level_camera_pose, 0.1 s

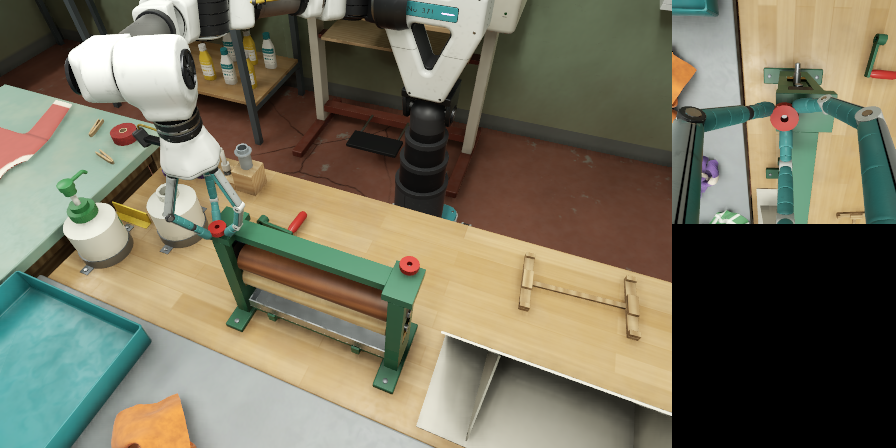R -227 569 506, 0 100 1, 80 0 60, 23, tips 0 -18 198, 17 7 199, -14 11 199. Base. Camera 830, -4 75 66, 100 5 0
R443642376500600501580500560023t500500500i500500500m500500500 B500500500

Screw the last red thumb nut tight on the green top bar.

R443642376500600500591500541008t500524491i465485484m529478485
